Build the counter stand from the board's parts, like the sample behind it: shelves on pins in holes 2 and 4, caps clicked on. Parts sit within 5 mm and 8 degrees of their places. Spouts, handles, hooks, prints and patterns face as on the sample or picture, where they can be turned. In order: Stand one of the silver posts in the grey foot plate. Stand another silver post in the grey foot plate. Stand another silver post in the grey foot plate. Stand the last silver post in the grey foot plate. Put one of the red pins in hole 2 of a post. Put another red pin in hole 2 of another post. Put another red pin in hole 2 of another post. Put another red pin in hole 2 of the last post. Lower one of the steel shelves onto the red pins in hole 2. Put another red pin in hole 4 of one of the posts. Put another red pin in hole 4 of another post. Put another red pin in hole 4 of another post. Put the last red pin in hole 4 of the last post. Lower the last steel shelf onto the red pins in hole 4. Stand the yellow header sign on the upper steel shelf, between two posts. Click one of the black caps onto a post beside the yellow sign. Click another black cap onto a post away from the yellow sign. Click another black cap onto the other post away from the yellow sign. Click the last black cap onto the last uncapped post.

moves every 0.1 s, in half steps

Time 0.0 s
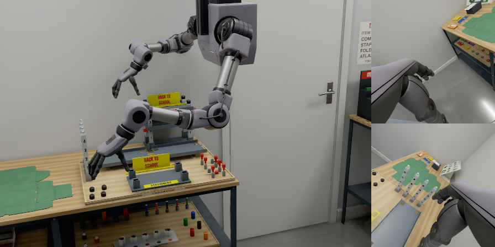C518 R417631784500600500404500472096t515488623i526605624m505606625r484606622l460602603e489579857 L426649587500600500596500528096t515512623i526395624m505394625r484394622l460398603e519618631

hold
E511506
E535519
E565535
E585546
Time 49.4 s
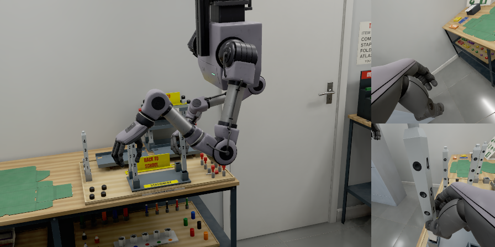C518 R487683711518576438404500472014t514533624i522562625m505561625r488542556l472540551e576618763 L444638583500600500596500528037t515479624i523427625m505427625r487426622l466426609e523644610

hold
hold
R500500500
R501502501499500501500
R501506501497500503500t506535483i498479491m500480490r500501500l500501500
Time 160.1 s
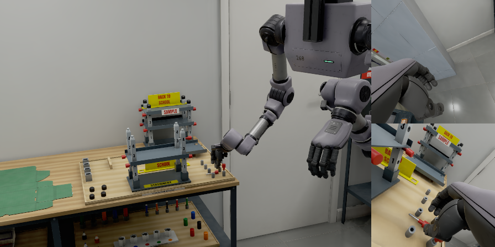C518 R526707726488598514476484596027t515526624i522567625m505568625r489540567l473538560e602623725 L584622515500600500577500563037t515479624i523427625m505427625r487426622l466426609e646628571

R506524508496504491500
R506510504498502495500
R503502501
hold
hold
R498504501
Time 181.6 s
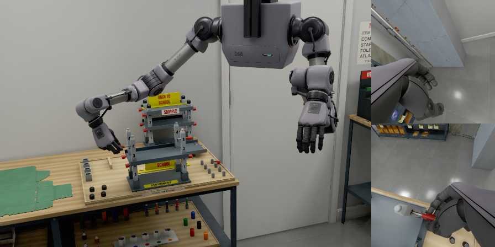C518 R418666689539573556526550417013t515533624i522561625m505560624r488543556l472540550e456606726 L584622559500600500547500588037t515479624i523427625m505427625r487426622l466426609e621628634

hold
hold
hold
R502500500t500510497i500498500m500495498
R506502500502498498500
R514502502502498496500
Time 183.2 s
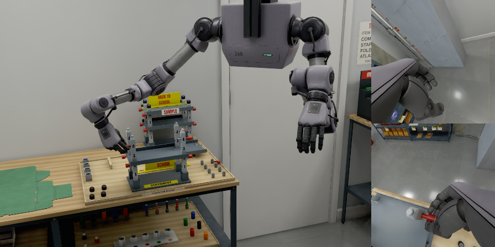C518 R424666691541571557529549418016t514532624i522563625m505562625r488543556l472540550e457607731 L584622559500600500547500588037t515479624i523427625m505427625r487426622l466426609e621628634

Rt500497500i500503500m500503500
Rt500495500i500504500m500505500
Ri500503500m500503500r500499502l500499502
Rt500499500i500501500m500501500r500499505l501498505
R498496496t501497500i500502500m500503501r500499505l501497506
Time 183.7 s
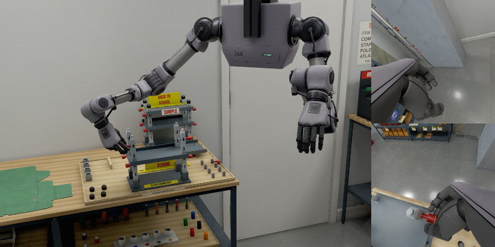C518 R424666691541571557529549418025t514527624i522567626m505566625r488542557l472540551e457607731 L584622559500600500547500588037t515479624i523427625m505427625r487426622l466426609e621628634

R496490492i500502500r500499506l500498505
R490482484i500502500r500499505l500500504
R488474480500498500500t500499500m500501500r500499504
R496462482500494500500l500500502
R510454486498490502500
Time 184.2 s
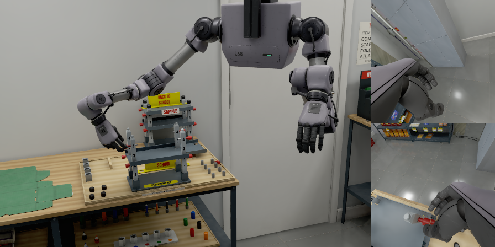C518 R422660687540571558531549419030t515525624i522569626m505569625r489540565l473538559e456605728 L584622559500600500547500588037t515479624i523427625m505427625r487426622l466426609e621628634

R528448497494482502500
R546448507494474500500
R556450517494468496500
R562454521494466494500t500501500i500499500
R563460525496466492500m500499500
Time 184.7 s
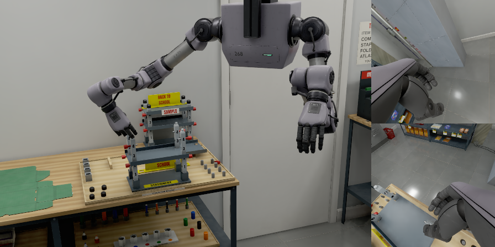C518 R434646689524575562551545426030t515525624i522569626m505569625r489540566l473537559e454599742 L584622559500600500547500588037t515479624i523427625m505427625r487426622l466426609e621628634

R561466527496466492500
R559472527496466490500
R559478529498466486500
R557484529496468486500
R553490529496468486500
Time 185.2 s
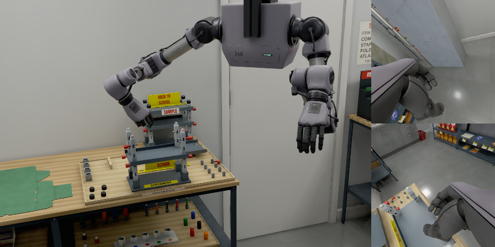C518 R449639696510575565575537446028t515525624i522568625m505568625r489540566l473537559e452590752 L584622559500600500547500588037t515479624i523427625m505427625r487426622l466426609e621628634

R553494533496468484500
R555500533494468482500
R555506537494470482500
R555510535492470482500
R555514537490470482500
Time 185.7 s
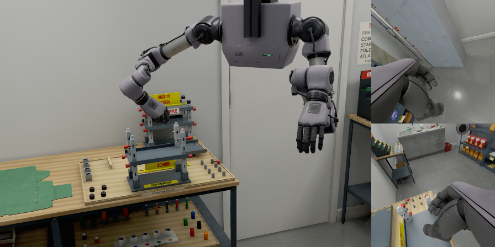C518 R464640706502578562593521470028t515525624i522568625m505568625r489540566l473537559e452584759 L584622559500600500547500588037t515479624i523427625m505427625r487426622l466426609e621628634

R555518539490472482500
R557524543488472482500
R559528543486472482500
R559532543486474482500
R561536545484474482500
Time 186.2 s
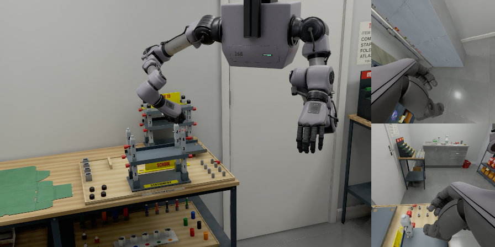C518 R480647717500585552600503495028t515525624i522568625m505568625r489540566l473537559e456583767 L584622559500600500547500588037t515479624i523427625m505427625r487426622l466426609e621628634

R563542547482474484500
R563544547480476486500
R565550549478476486500
R567554553478476486500
R569558550476476489500
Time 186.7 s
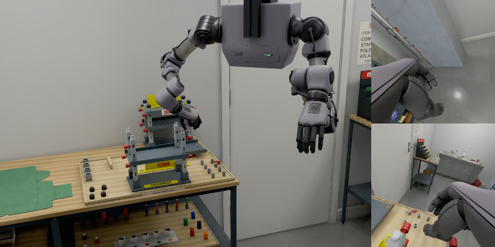C518 R498660730502594534598491519028t515525624i522568625m505568625r489540566l473537559e480593781 L584622559500600500547500588037t515479624i523427625m505427625r487426622l466426609e621628634

R567562551476478493500
R565564551478478494500
R563566551480480496500
R563570549482480498500
R557572547484482500500
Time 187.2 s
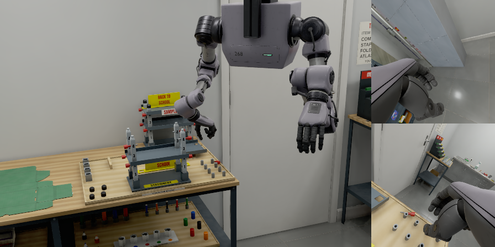C518 R515679743503599515591491540028t515525624i522568625m505568625r489540566l473537559e527601786 L584622559500600500547500588037t515479624i523427625m505427625r487426622l466426609e621628634

R555578545488482500500
R549580545492484500500
R541580539496486500500
R531576537502488500500
R523564530506490498500
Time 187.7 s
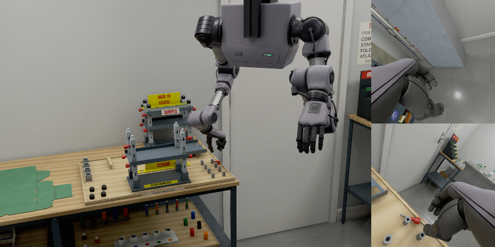C518 R528700754502600509585493553028t515525624i522568625m505568625r489540566l473537559e547603779 L584622559500600500547500588037t515479624i523427625m505427625r487426622l466426609e621628634

R517554524506494498500
R510536514506496498500
R504520508
R502508504
R500502502502500500500
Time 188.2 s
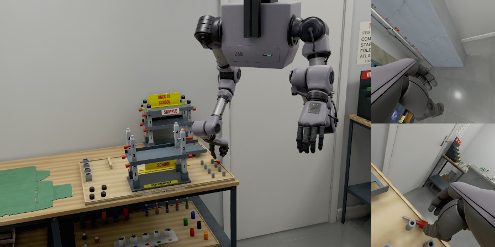C518 R531709758504599513582490556028t515525624i522568625m505568625r489540566l473537559e548607774 L584622559500600500547500588037t515479624i523427625m505427625r487426622l466426609e621628634

R500500500
hold
hold
R498504498500496500500
R498508498498490498500
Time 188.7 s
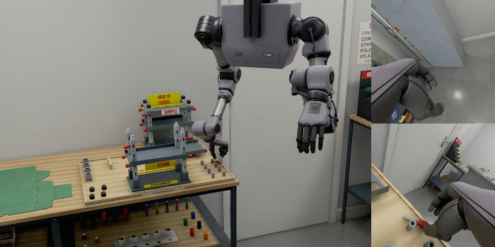C518 R530709758504599514582489557028t515525624i522568625m505568625r489540566l473537559e548608774 L584622559500600500547500588037t515479624i523427625m505427625r487426622l466426609e621628634

R498516498498488498500
R496522500500488498500
R498526500500490498500
R500526500t500502500i500498500m500498500
R500520502500498500500t500505500i499494500m500495500
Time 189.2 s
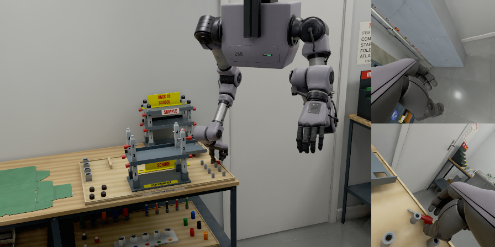C518 R530715758504599513576488564028t515525624i522568625m505568625r489540566l473537559e548611769 L584622559500600500547500588037t515479624i523427625m505427625r487426622l466426609e621628634

R500512502m500495500
R500506502t500505500i499494500m500495500
Rt500504500i499494500m500495500
Rt499500500i499494500m500495500
Rt500499500i499492500m500499500
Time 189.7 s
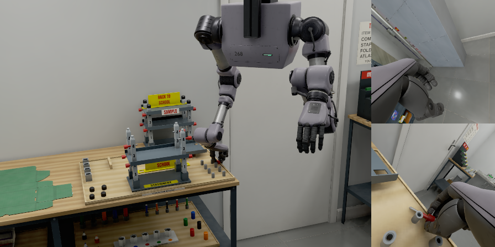C518 R530717759504599514576488564016t515530625i522561626m505561626r489540566l473537559e548612769 L584622559500600500547500588037t515479624i523427625m505427625r487426622l466426609e621628634

Rt500506499i500496499m500498499
Rt501513497i500495498m500496498r500500498l500500498
Rt501518495i499493496m500493497r500500497
R498502498l500500497
Rt502514495i499491496m500492496r500500497
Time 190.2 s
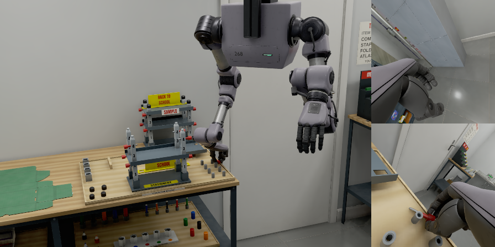C518 R530717759505599514576488564013t515533624i522560626m505561626r489540563l473537557e548612769 L584622559500600500547500588037t515479624i523427625m505427625r487426622l466426609e621628634

Ri499491497r500500497l500500498
Rt502513496l500500498
Rr500501497l500500498
hold
Rr500501497l500501498
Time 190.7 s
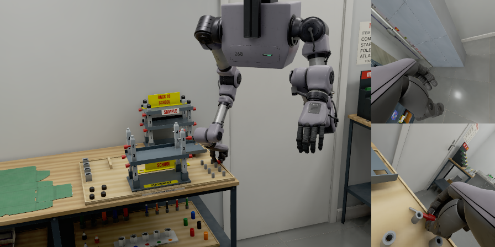C518 R530717759504599514576488564013t515533624i522560626m505561625r488541558l473538554e548612769 L584622559500600500547500588037t515479624i523427625m505427625r487426622l466426609e621628634

hold
hold
R498496498r500501499l500501498
R498488498
R500474500
R500462500
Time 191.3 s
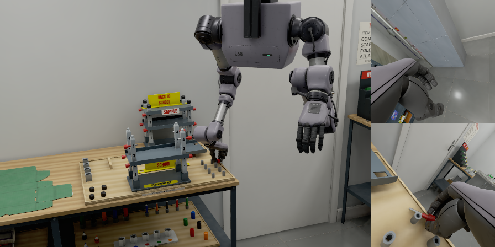C518 R530714758504599513576488564013t515532624i522560626m505560625r488543556l472539551e549610770 L584622559500600500547500588037t515479624i523427625m505427625r487426622l466426609e621628634

R500452492498504500500
R500450478496508502500
R497450460492512506500
R493450440488518508500
R488450426484524510500
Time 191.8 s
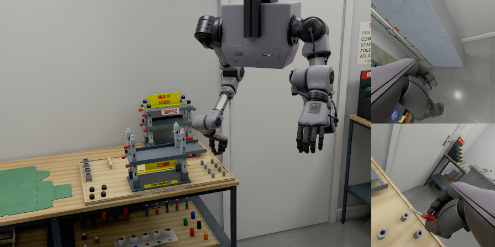C518 R529700750501600507582495557013t515532624i522560626m505560625r488543556l472539551e552605774 L584622559500600500547500588037t515479624i523427625m505427625r487426622l466426609e621628634

R484450416482528510500
R480448414482530510500t503514496m500494498l500501500
R474448415484530510500
R468450417486530510500
R462450417486530510500
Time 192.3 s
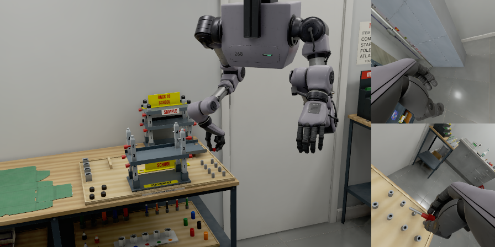C518 R523686726491599493594511532013t516532624i522560626m505559625r488543556l472540551e553606773 L584622559500600500547500588037t515479624i523427625m505427625r487426622l466426609e621628634

R456454419488530510500
R454458421490530510500
R448462421494532510500
R440468421498532510500
R432474423500534510500
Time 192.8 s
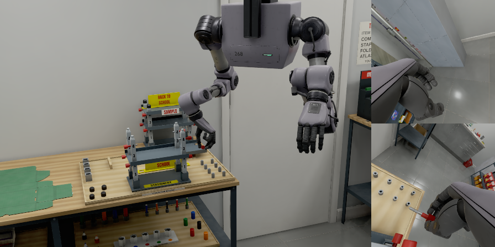C518 R508675704478597492597522503013t516532624i522560626m505559625r488543556l472540551e542615767 L584622559500600500547500588037t515479624i523427625m505427625r487426622l466426609e621628634

R428480428502534510500
R422482432506534510500
R421484434508532508500
R415486436510532508500
R415484442510532508500
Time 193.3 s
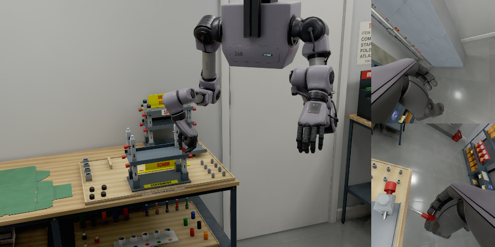C518 R486670686470595506592531474013t516532624i522560626m505559625r488543556l472540551e518627753 L584622559500600500547500588037t515479624i523427625m505427625r487426622l466426609e621628634

R413480446510534508500
R407478450512534510500
R405476456512532510500
R407472462510532508500
R403470468510532508500
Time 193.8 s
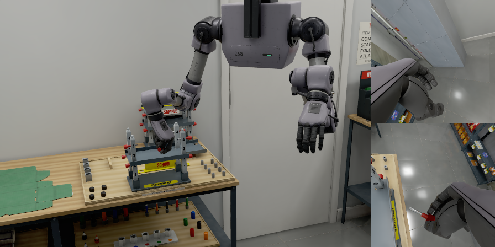C518 R461663674468591527577542452013t516532624i522560626m505559625r488543556l472540551e493627738 L584622559500600500547500588037t515479624i523427625m505427625r487426622l466426609e621628634

R401468474510532508500
R404470486510532508500
R400472498510532508500
R400476510510532508500t501515495m500495498
R404482520510532506500
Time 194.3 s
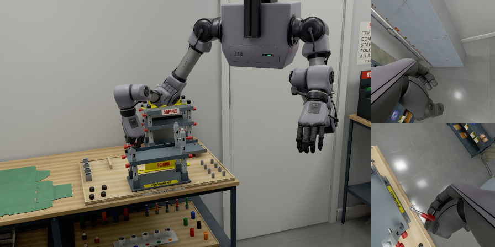C518 R434655672473585545556552435013t516532624i522560626m505559625r488543556l472540551e471618731 L584622559500600500547500588037t515479624i523427625m505427625r487426622l466426609e621628634

R409492536512532506500
R413500550514532508500
R425512564516530508500
R438520573518528506500
R452528581520524506500
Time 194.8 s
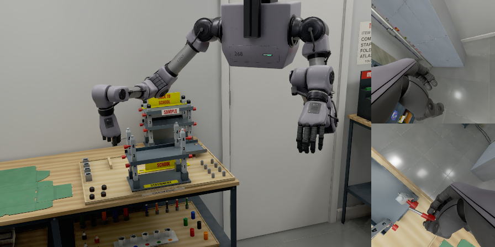C518 R413656687486576563533564430012t515532624i522560626m505560625r488543556l472540551e460609733 L584622559500600500547500588037t515479624i523427625m505427625r487426622l466426609e621628634

R466532581520522506500
R480534576520518504500
R488532570520514504500
R493528560516512502500
R497524550512510502500
